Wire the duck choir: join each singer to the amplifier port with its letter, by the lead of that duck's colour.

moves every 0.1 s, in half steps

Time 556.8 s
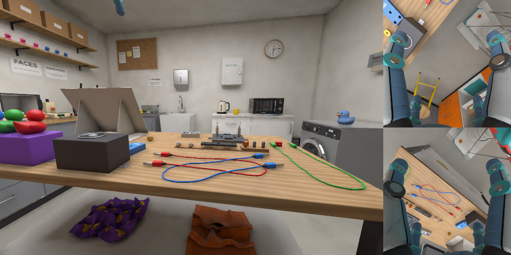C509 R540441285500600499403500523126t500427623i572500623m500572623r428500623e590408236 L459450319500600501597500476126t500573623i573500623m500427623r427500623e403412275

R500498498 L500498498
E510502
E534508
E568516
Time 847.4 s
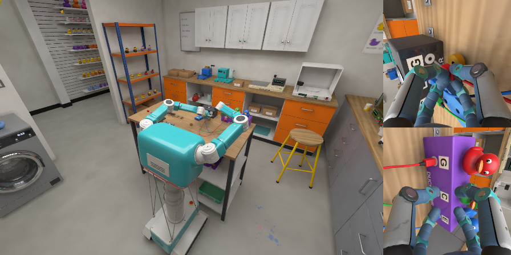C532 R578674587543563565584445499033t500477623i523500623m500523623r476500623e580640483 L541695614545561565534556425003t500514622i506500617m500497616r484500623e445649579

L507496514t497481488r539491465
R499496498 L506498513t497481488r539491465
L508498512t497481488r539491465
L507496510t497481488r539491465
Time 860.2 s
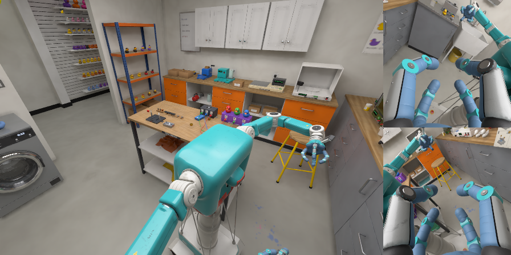C532 R560640296573519565505594467040t500473623i527500623m500527623r473500623e453644282 L645640393446520418466406499036t500525623i525500623m500476623r475500623e643643504

B511467508
R497496505 L494496505 B506467516
B508467516
B516468508
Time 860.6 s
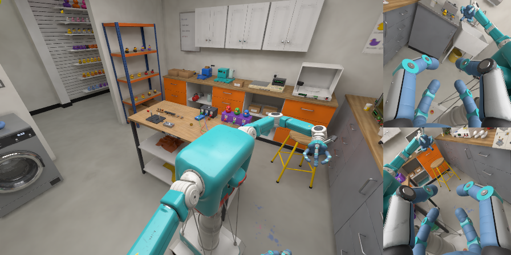C532 R561640295574519565505594466040t500473623i527500623m500527623r473500623e454644280 L646640392446520418465406500036t500525623i525500623m500476623r475500623e646643501

L503500495 B527469516
B538470526
B547471530
R502498499 B554472535
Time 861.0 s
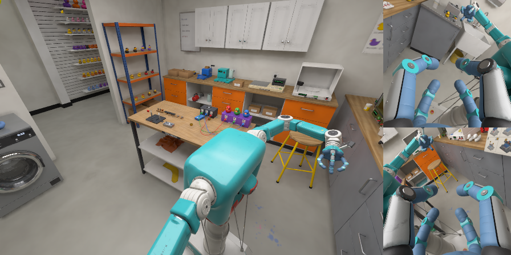C532 R573640283574519565505594466040t500473623i527500623m500527623r473500623e464644271 L659640380446520419466406500036t500525623i525500623m500476623r475500623e657643491

B560474539
L500498503 B566476542
B570478543
R501498502 B572480544
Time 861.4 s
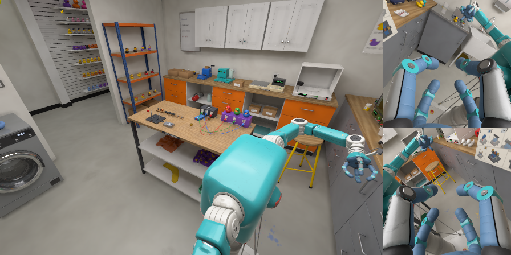C532 R598640266571519567506594467040t500473623i527500623m500527623r473500623e488644252 L680640367449520417466406498036t500525623i525500623m500476623r475500623e674643478

B573482544
B571484543
B568486542
B564488542
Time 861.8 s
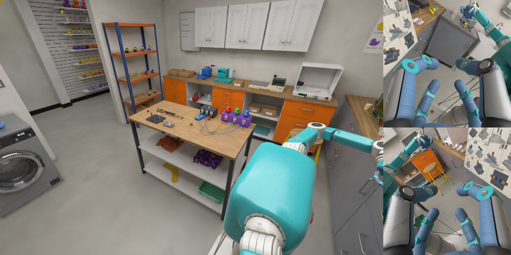C532 R626640250568519570507594467040t500473623i527500623m500527623r473500623e516644230 L703640353452520415466406497036t500525623i525500623m500476623r475500623e692643464

B558489540
B551491539
B543492537
B533493535
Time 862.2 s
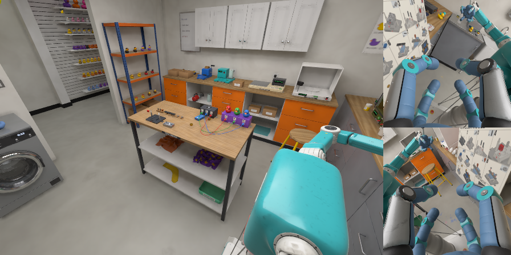C532 R645640239566519572508594467040t500473623i527500623m500527623r473500623e537644215 L719640344454520413466406496036t500525623i525500623m500476623r475500623e707643454

B523493533
B513494529
hold
hold
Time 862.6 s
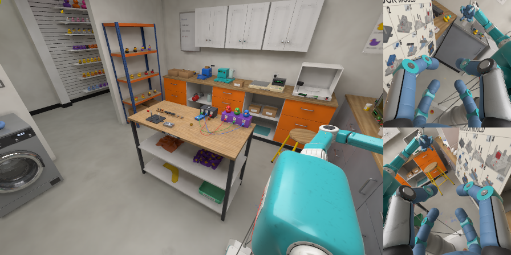C532 R654640238562519576510594468040t500473623i527500623m500527623r473500623e550644208 L722640348459520411466406494036t500525623i525500623m500476623r475500623e706643455

hold
L500498500
hold
hold
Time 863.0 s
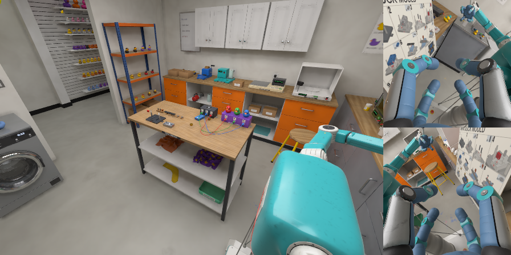C532 R654640238562519576510594468040t500473623i527500623m500527623r473500623e550644207 L723640348459520411466406494036t500525623i525500623m500476623r475500623e705643456

hold
R522508486t500496500i504500500m500504500r496500500 L523508488t500504500i504500500m500496500r496500500 B500500500
R550522471t500492500i508500500m500508500r492500500 L553522475t500510500i510500500m500490500r490500500
R575532458 L576532460t500509500
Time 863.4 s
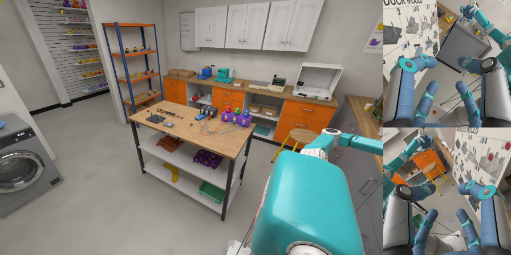C532 R661644234562519576510594468050t500468623i531500623m500531623r469500623e556648206 L730644344459520411466406494047t500531623i530500623m500470623r470500623e709647451

R584536453 L585538455
R585536455 L585538452
R585538455498502501500 L587538454
R582536454 L585536455500500500500
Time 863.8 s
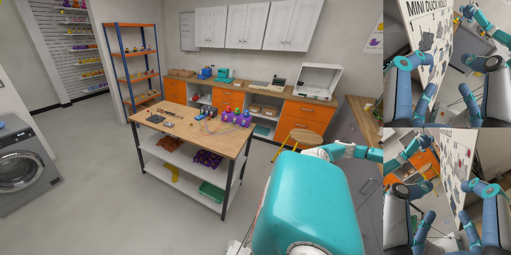C532 R680652224562520576510594467056t500465623i534500623m500534623r466500623e576656204 L749652334459520411466406494055t500535623i534500623m500466623r465500623e719655434

R577534457 L578534459
R562526467 L563526468
R544518475 L546518479
R520506487 L523508491
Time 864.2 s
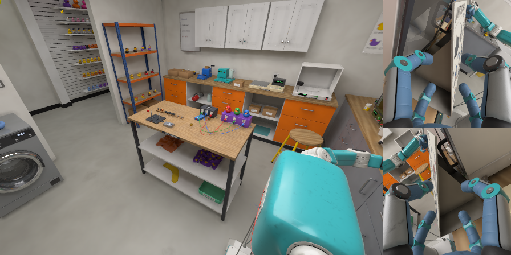C532 R693658218562520576510594467056t500465623i534500623m500535623r466500623e593658207 L761658327459520411466406495055t500535623i535500623m500466623r465500623e725658418

R505500497 L505500497
L498496501
hold
R500496504t500505500i496500500m500495500r504500500 L496496498t500495500i496500500m500505500r505500500
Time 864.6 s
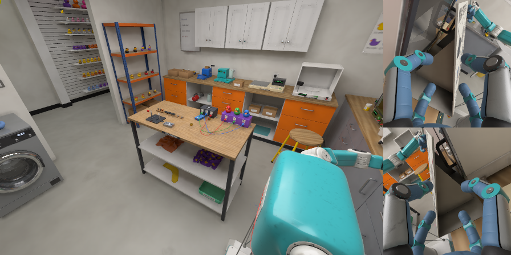C532 R693658218562520576510594467056t500465623i534500623m500534623r466500623e594658207 L762658327459520411466406494055t500535623i535500623m500466623r465500623e725658416

R511496521i495500500r505500500 L486496481
R524496542t500505500i495500500m500495500r505500500 L473496460t500495500i496500500m500505500r505500500
R530496552t500505500i495500500m500495500r505500500 L466498448t500495500i496500500m500506500r505500500
R531496554t500505500i495500500m500495500r505500500 L465498447t500495500i496500500m500506500r505500500e503500486
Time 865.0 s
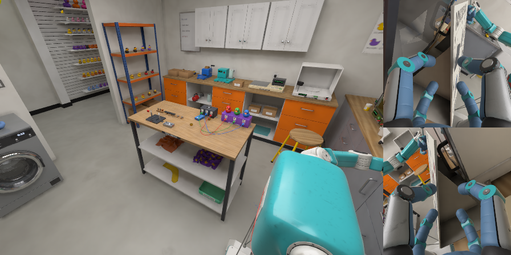C532 R698658226562520576510594467043t500472623i529500623m500529623r471500623e596659208 L756658318459520411466406494042t500528623i530500623m500472623r471500623e725659415

R529496550t500505500i495500500m500495500r505500500 L468496452t500495500i496500500m500506500r505500500
R524496542t500505500i495500500m500495500r505500500 L474496462t500495500i496500500m500506500r505500500
R513498525t500505500i495500500m500495500r505500500 L485498479t500495500i496500500m500506500r505500500
Rt500501500i495500500m500495500r505500500 Lt500495500i496500500m500506500r505500500
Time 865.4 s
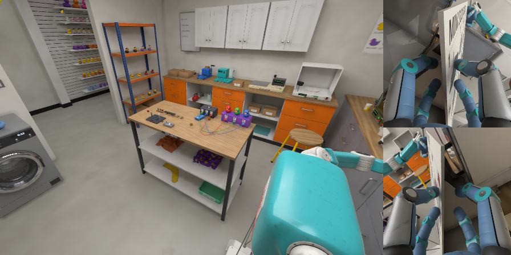C532 R703658233562520576510594467032t500477624i523500623m500523623r477500623e600660209 L752658311459520411466406494029t500522623i525500623m500479624r477500623e725659412

Ri495500500m500495500r505500500 L497496499t500495500i496500501m500506500r505500500
Ri495500500m500494500r505500500 Lt500499500i496500501m500506500r505500500
Ri495500500m500494500r500500499 Li495500500m500506500r506500500
Ri495500500m500494500r499500500 Li494500500m500506500r506500500
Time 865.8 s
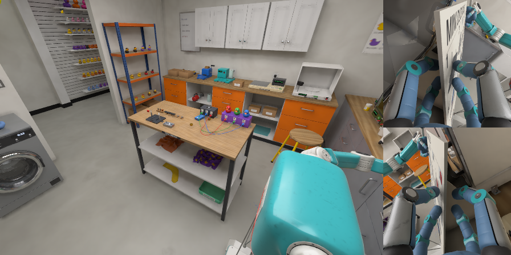C532 R703658233562520576509594467027t500477623i518500623m500517624r480500623e600660209 L752658311459520411466406494021t500520623i521500624m500485624r482500624e725659412

Ri495500500m500494500 Li494500500m500506500r501500500
Ri495500500m500494500 Li494500500m500506500
Ri495500500m500494500r499500500 Li494500499m500507499r499500499
Ri494500500m500494500 Li494500499m500507499
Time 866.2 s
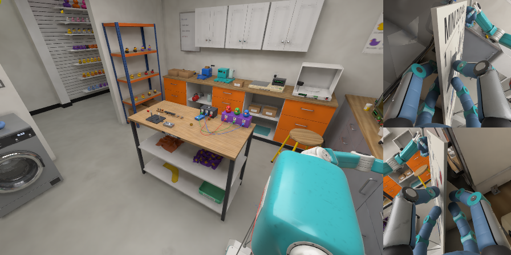C532 R703658233562520576509594467021t500477623i513500624m500511624r478500623e600660209 L752658311459520411466406494014t500520623i514500623m500492624r482500623e725659412

Ri494500500m500494500 Li494500500m500507500
Ri494500500m500493499 Li495500500m500504500
Ri494500499 Li495500500
Rt500502499i497500498m500496498r502500499 Li494500499m500502499
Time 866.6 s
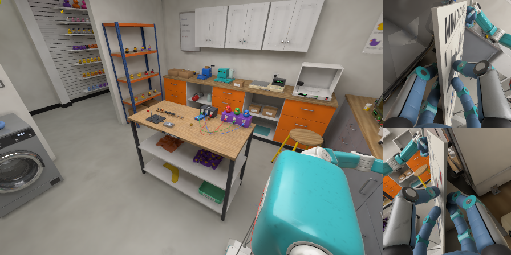C532 R703658233562520576509594467016t500477623i508500624m500506624r478500623e600660209 L752658311459520411466406494011t500520623i510500624m500495624r482500623e725659412

Rt500515493i479500485m500479485r521500490 Li493500499
Rt500504500i495500499m500497499r504500500 Lt500498499i496500498m500504498r501500499
Rt500502501m500498500r497500501 Lt500485493i479500485m500522484r520500489
Rt500497502i494500497m500494497r501500501 Lt500496500i494500498m500502499r503500500
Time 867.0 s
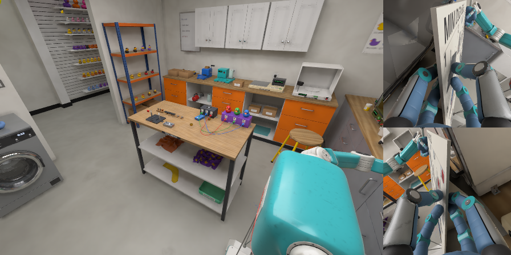C532 R703658233562520576509594467010t500483622i508500625m500506625r483500622e600660209 L752658311459520411466406494003t500513621i507500623m500497623r486500621e725659412

Rt500515492i473500479m500472479r522500487 Lr497500501
Rt500527482i461500460m500460459r538500470 Lt500493496i479500486m500521485r515500491
Rt500528478i458500451m500458449r538500463 Lt500479485i464500466m500537465r532500475
Rt500522482i459500452 Lt500472476i458500450m500543448r538500462
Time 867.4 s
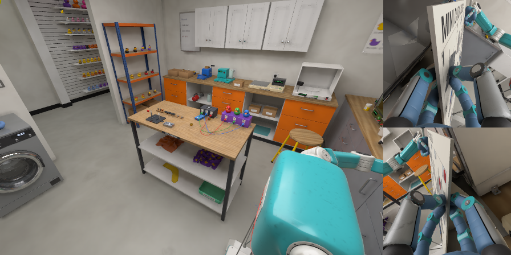C532 R703658233562520576510594467000t500491618i505500623m500505623r489500620e600660209 L752658311459520411466406494001t500510619i506500623m500496624r488500620e725659412

Rt500521483 Lt500477481i460500452r537500464
Rt500520484 L499498503t500479483i460500453r536500465
R496494500 L498496504t500480484
R490484506 L493486507
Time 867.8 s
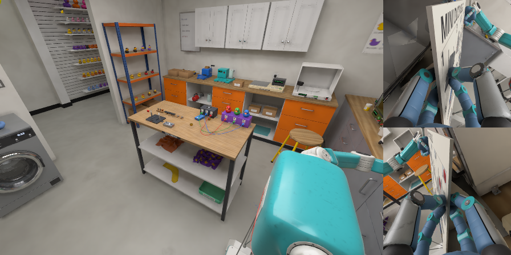C532 R703658234562520576509594467000t500491618i505500623m500505624r489500620e600660209 L751658311459520411466406494000t500509618i505500623m500496624r489500620e725659412

R483472511e479484489 L484472512r535499465
R476460515 L477460516
R471450518t500519485r535501465 L472452520
R466442521 L467442523t500480485r535499466
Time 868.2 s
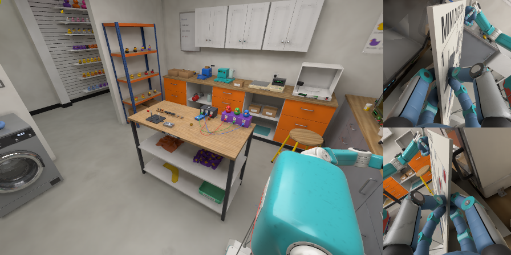C532 R698650237562520576509594467000t500491618i505500623m500505624r489500620e595656207 L747650314459520411466406495000t500509618i506500623m500496624r489500620e725656417

R460434522 L463432523m500543447r535499465
R458426524 L459426525t500481485r535499466
R462422521 L461422524r535498466
R469412514t500519486i459501451m500457448r535501466 L470412516r535498466
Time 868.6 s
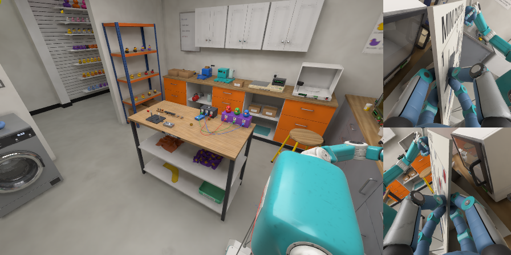C532 R690634241562520576509594467000t500491618i505500623m500505624r489500620e589649204 L738634319459520411466406495000t500509618i506500623m500496624r489500620e724649424

R476404507i459501451r535501466 L477404509500498500500t500481486r535498466
R482404504502500499500i459501451r535501466 L480404505i460499452m500543446r535498466
R483412503i459501451r535502466 L482410504500498500500i460499452r535498466e500450500
R487428501i459501451m500457447r535502466 L486428504i460499452r535498466
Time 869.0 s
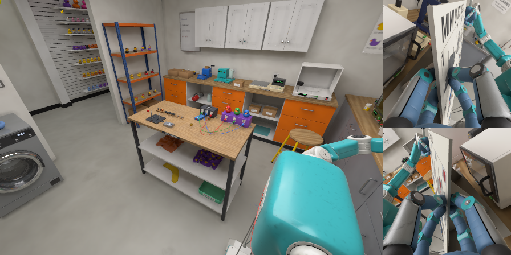C532 R686615242562520576510594468000t500491618i505500623m500505624r489500620e589640204 L735615320459520411466406494000t500509619i506500623m500496624r489500620e725639424

R491446501t500518486i459501450r535502465 L489446502500498500500i460499452r535498466
R494470501i459501450r535502466 L494472501i460499451m499543445r535497466
Ri459501450r535502465 L497490502t500482487i460499452r535497466
Rt500518487i459501450r535502466 Li460499451r535497466
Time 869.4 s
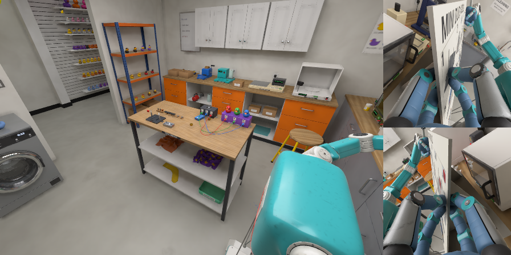C532 R685610242562520576510594468000t500491618i505500623m500505624r489500620e590636204 L734610320460520411466406494000t500509619i506500623m500496624r489500620e725635423

Ri459501450r535502466 L498496501500498500500i460499451m499543445r535497466
Ri459501450m499457446r535502466 Li460499451r535497466
Ri459502450r535502466 Li460499450m499543444r535497466 B499500499
Ri459502449r535502466 Lt500483488i460499450m499543444r535497466 B493500491
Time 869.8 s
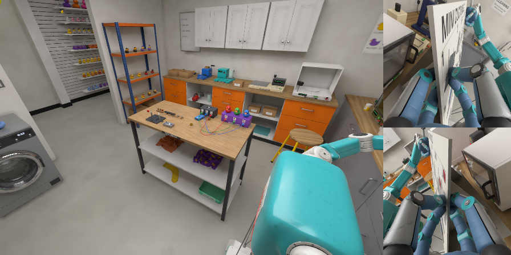C532 R685611242562520576510594468000t500491618i505500623m500505624r489500620e590636204 L734610320460520411466406494000t500509619i506500623m500496624r489500620e724635424

Ri459502449r535503466 Li460499450m499543444r535497466 B483500476
R490494504i459502449r535503466 L490494504i460498450r535497466 B471501458
R488492503499502498500t500517488i459502449r535503466 Li460498450r535497466 B461501443
Ri459502449m499457445r535503466 L494496502t500483489i460498450m499543443r535497466 B455500433
